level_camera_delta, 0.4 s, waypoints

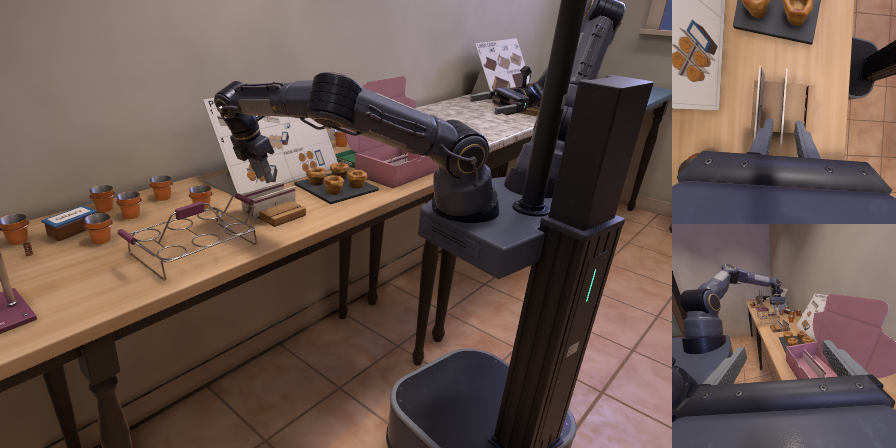R 480 351 1612, -91 7 -41, -42 -11 90, 110. L -177 478 1271, 26 93 25, 69 0 -72, 30. Base. Camera 598, 1 44 90, 100 -3 0

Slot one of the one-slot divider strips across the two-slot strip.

R500500500500500500500 L492513494500500500500 B500500500
